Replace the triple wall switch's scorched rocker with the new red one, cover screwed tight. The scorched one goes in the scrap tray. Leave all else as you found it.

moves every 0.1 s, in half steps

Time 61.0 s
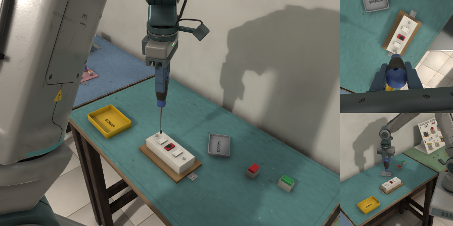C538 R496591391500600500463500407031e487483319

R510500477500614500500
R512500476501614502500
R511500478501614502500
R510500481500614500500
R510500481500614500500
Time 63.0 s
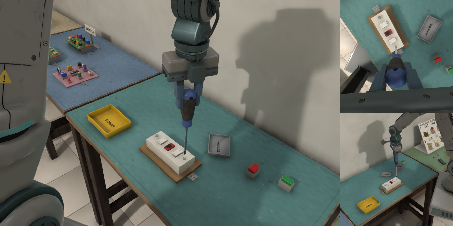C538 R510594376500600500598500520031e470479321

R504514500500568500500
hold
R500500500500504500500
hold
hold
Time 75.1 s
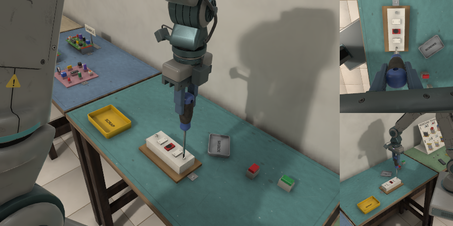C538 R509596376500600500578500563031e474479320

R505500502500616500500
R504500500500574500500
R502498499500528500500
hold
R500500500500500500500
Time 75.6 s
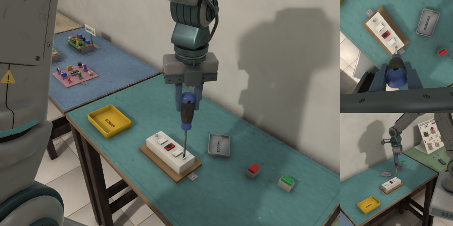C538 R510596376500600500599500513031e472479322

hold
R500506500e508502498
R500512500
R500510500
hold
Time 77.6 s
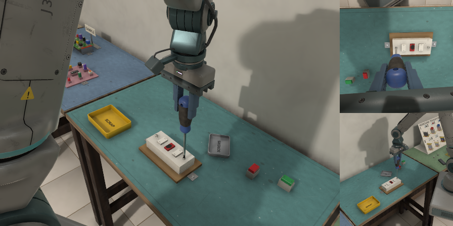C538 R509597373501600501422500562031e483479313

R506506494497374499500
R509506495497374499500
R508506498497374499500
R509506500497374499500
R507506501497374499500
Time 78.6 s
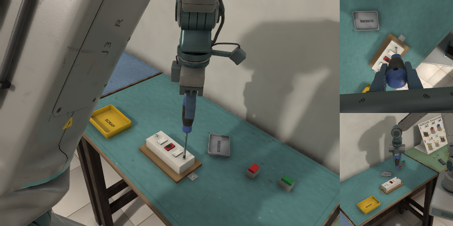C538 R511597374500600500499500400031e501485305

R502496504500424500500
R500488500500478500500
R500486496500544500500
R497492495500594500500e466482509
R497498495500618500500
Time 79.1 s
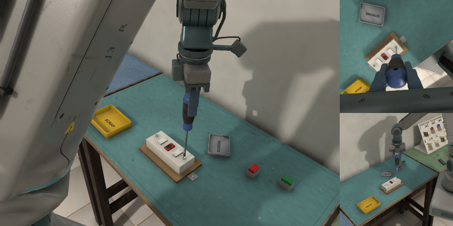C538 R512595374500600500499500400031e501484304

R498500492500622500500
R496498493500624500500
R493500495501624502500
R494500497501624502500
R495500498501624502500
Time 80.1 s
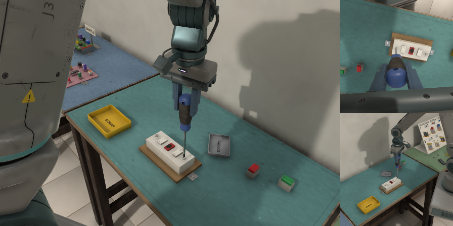C538 R509595373500600500421500562031e483478312

R497500506501624502500
R498500508500624500500
R499500507500624500500
R501500506502624499500
R504500507503624501500
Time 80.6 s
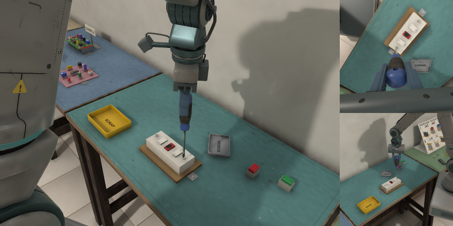C538 R508595375500600500521500598031e478478316

R506500506503624501500
R506500506501624502500
R506500503500624500500e489502513
R507500501500616500500
R504500500500574500500
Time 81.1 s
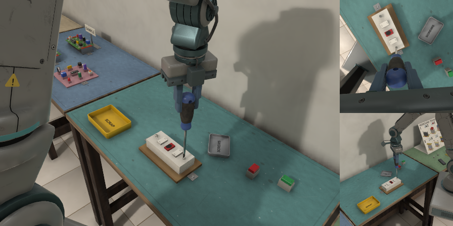C538 R510596376500600500597500525031e474479320

R501500502500528500500
R500500500
R502500499500500500500
hold
R500498500
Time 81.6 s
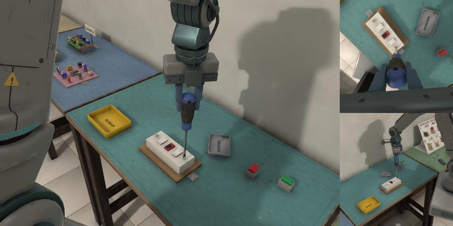C538 R510596376500600500599500513031e474479321

R498502501
R500510500
R500512500
hold
R499504498
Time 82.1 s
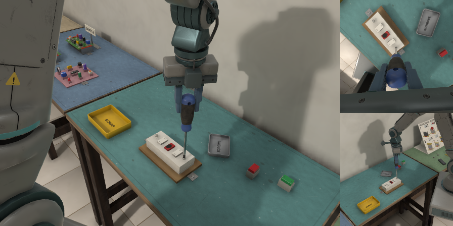C538 R510597376500600500599500513031e474479321

hold
hold
R497504499500452500500
R493506499500402500500
R492506498500378500500
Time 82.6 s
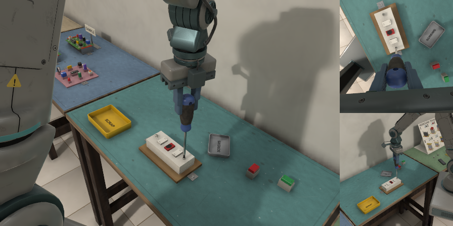C538 R509597376501600500584499554031e475479320

R494506497498374501500
R494506494498374501500
R496506493498374501500
R495506491498374501500e526502482
R498506492498374501500e529502482
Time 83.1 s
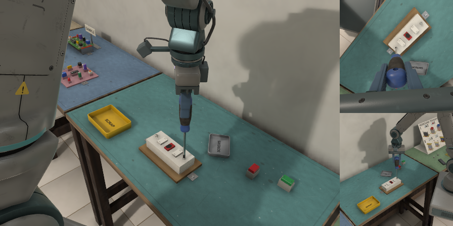C538 R508597374501600500489500599031e480479316

R500506491498374501500e527502483
R502506490498374501500e528504485
R502506492497374499500e528506485
R505506493497374499500
R506506494496374500500
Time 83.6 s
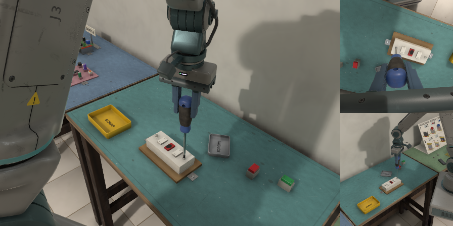C538 R509597373501600501406500533031e486479311

R507506496497374499500
R507506496497374499500
R508506498497374499500
R509506500497376499500e548518484
R508506502497376499500
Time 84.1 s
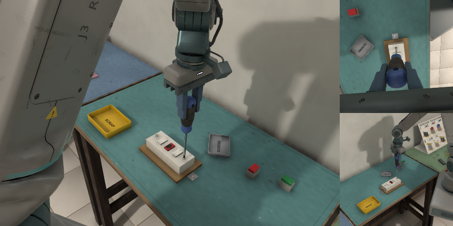C538 R511597373500600501429501430031e494481307

R506506503497374499500
R505506504497374499500
R503506505497374499500
R503504505497382499500
R502496504498424501500
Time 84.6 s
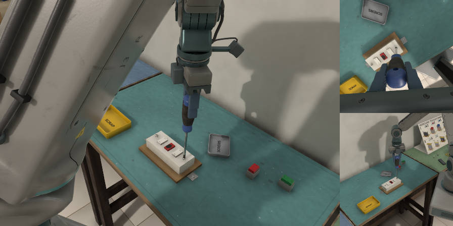C538 R512597375500600500527500404031e505487303

R502488499500478500500
R500486496500544500500
R498492492500594500500e464480508
R497498495500618500500e459478513
R497500495500622500500
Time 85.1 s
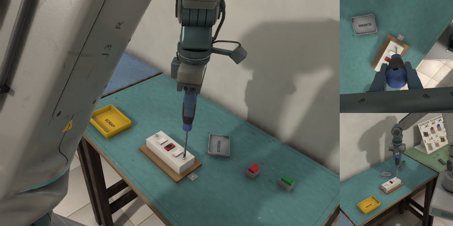C538 R511595373500600500466500406031e500484303

R494498494501622502500
R493500495501624502500
R494500497500624500500
R493500499500624500500
R493500499500624500500
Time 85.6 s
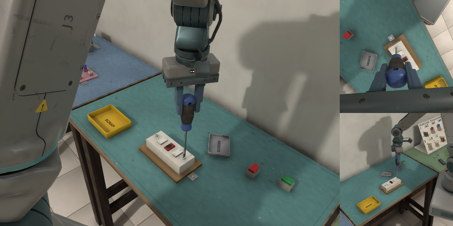C538 R510595372500600500401500489031e489480308

R493500499501624502500
R493500504501622502500e477496512
R494500506501622502500e481496512
R495500507500624500500e481498515
R497500506500624500500
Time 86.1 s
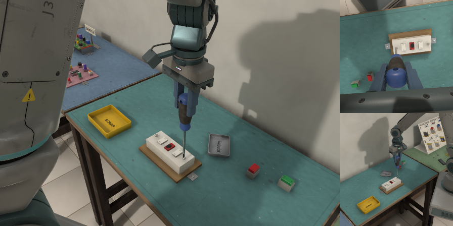C538 R508595373500600500446500584031e483478312

R497500506500624500500
R499500507503624501500
R502500508503624501500
R504500507500624500500
R506500506500624500500
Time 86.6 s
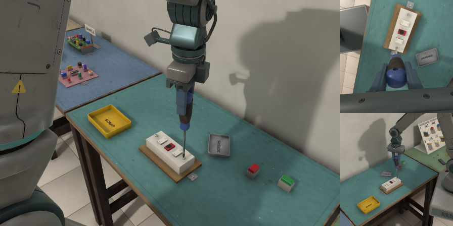C538 R508595375500600500552500585031e478478316

R506500506500624500500
R506500503503624501500e490502512
R507500501503616501500
R506500499500574500500
R502500499500530500500
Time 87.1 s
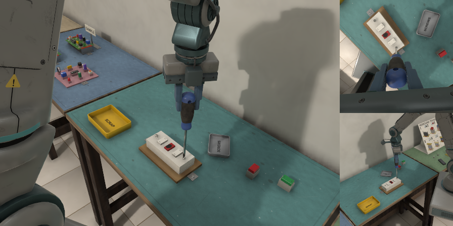C538 R510596376500600500599500513031e475479320

R500500500
hold
hold
R500506500
R500512500
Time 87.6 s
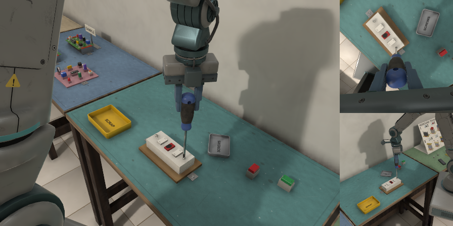C538 R510596376500600500599500512031e475479320

R500510500
hold
R500504500
hold
R500504500500492500500
R497506499500450500500
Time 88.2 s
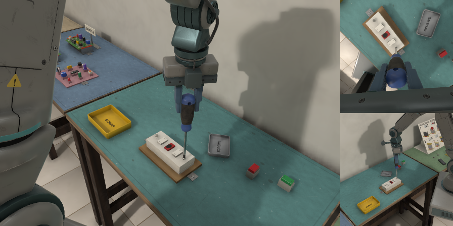C538 R510597376500600500598500518031e475479320

R495506498499404498500
R492506498499380498500
R493506495498376501500
R494506494498374501500
R496506493498374501500e527502483
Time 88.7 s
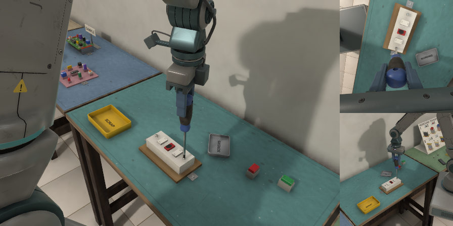C538 R508597375501600500532499595031e478479317

R496506493498374501500e529502482
R498506492498374501500e527502483
R500506491498374501500e526502484
R502506490497374499500e526504484
R502506492497374499500
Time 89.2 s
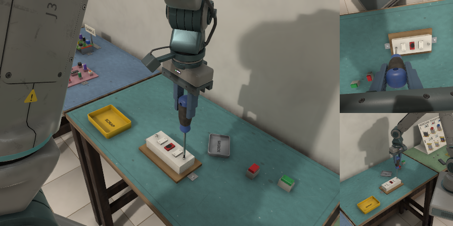C538 R508597373501600501429500570031e484479312

R505506493497376499500
R506506494497376499500
R509506495497374499500
R508506498497374499500e543514484
R508506498497374499500
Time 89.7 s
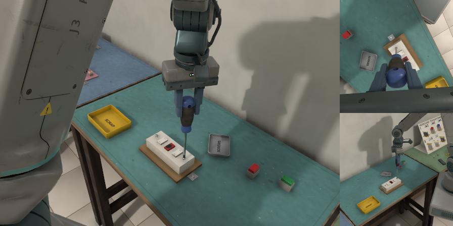C538 R510597373501600501405501467031e492480308

R509506500497374499500
R508506502497374499500
R506506503497374499500
R505506504497374499500
R503506505497374499500e557532483
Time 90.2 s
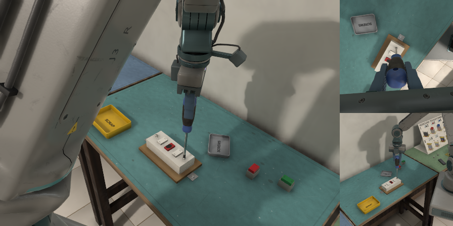C538 R511597374500600501489501401031e502485303

R503504505497384499500
R502496504498424501500
R502488499500478500500
R499486494500544500500
R498492492500594500500
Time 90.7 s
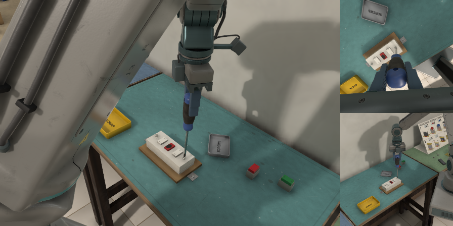C538 R512595374500600500510500400031e507487301

R497498495500618500500
R497500495500622500500
R494500494500622500500
R493498495501624502500e462484513
R494500497501624502500e466486513
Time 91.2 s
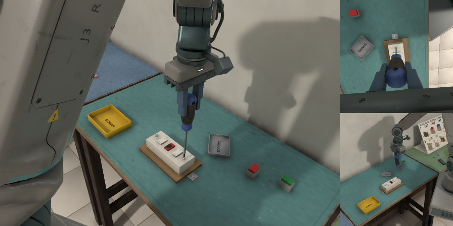C538 R511595372500600500415500447031e495481305

R494500497501624502500
R491500500500624500500
R490500503500624500500
R493500504500624500500
R496500505501624502500
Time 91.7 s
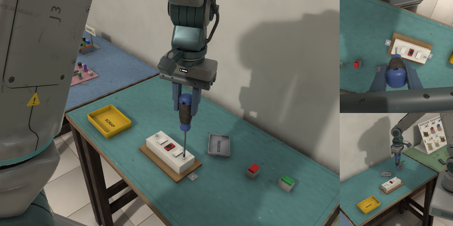C538 R509595373500600500415500553031e486479310

R497500506501622502500e481498512
R497500506501622502500
R497500506500624500500
R499500507502624499500
R502500508502624499500
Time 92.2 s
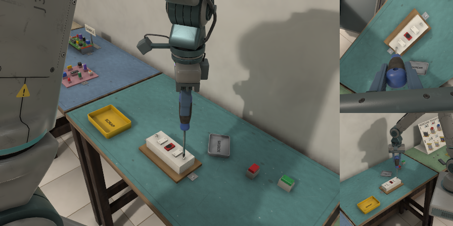C538 R508595375500600500510500599031e480478314

R504500507501624502500
R504500507501624502500e490502515
R506500506500624500500e490502512
R508500502500624500500
R507500501503616501500
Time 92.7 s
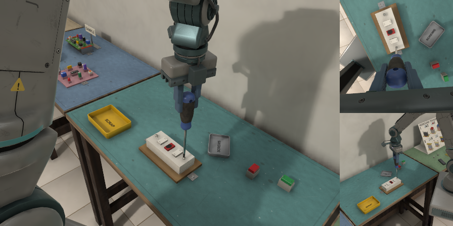C538 R510595376500600500594500535031e477479318

R504500500502574499500
R502498499500530500500
hold
hold
R500508500
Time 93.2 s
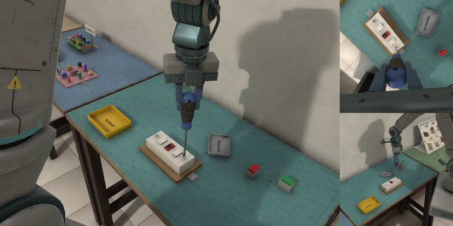C538 R510595376500600500599500512031e475479319

R500514500
hold
R500504500
hold
hold
R496504500500450500500
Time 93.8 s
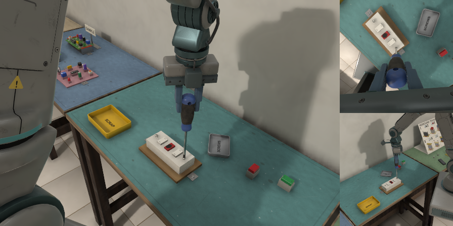C538 R510597376500600500599500515031e476479320

R493506499499400498500
R492506498499376498500
R493506495498376501500
R496506493498374501500e527500483
R496506493498374501500e529502482
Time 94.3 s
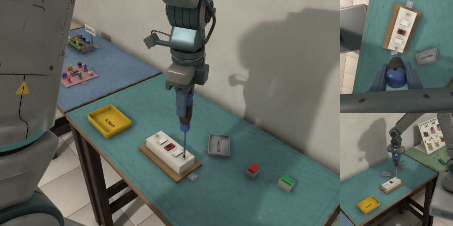C538 R508597375501600500532499595031e479479316

R498506492498374501500
R498506492498374501500
R500506491497374499500
R502506490497374499500
R504506491498374501500e534506482
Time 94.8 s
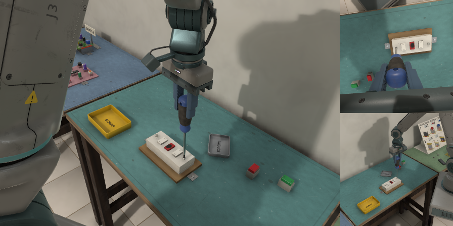C538 R508597373501600501429500571031e484479312

R505506493498374501500e538508482
R506506494497374499500e539510484
R507506496497374499500
R508506498497374499500
R508506498497374499500
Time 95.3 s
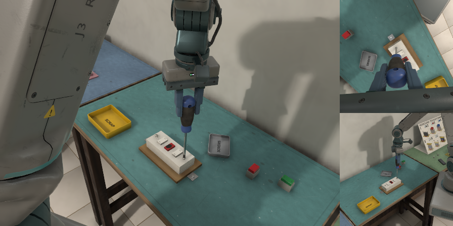C538 R510597372500600501406501467031e493481307

R509506500497374499500
R508506502497374499500e552524484
R506506503497374499500
R505506504497374499500
R503506505497374499500
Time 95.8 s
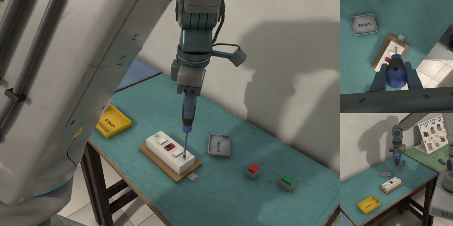C538 R511596374500600500488500401031e505486302

R503506505497382499500e555536484
R504496503498424501500
R502488499500478500500
R500486496500544500500
R496492493500594500500
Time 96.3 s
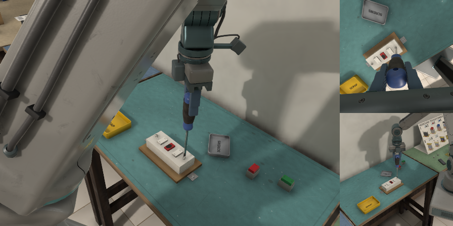C538 R512595374500600500510500400031e509489300

R498498492500618500500
R498500492500622500500
R494498494500624500500
R494498497501624502500e460482514
R492500498501622502500
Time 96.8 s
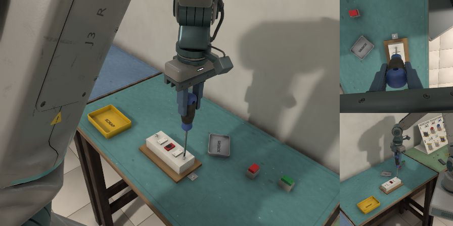C538 R511595372500600500415500447031e496482304

R494502497501622502500
R491500500500624500500
R492500502500624500500
R493500504500624500500
R494500506501624502500e478496514
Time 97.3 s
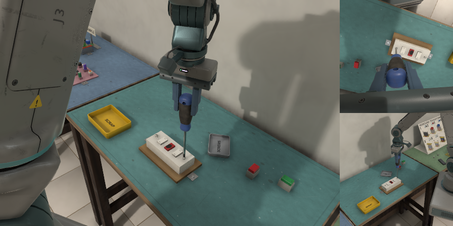C538 R509595373500600500415500553031e487479309

R495500507501624502500e482498514
R497500506501624502500e481498515
R499500507500624500500
R499500507502624499500
R502500508502624499500
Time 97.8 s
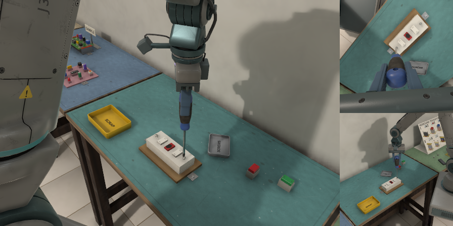C538 R508595375500600500511500599031e481478314

R504500507501624502500
R506500506501624502500
R507500505500624500500e489500513
R506498503500624500500
R507500501502616499500
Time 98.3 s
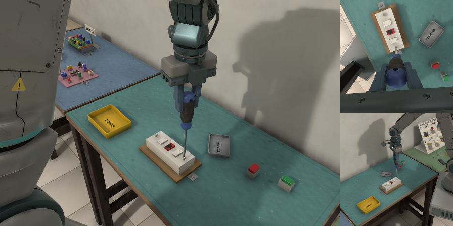C538 R510595376500600500594500534031e478479318

R504500500502574499500
R502500499500528500500
hold
R500500500
R498500501500500500500
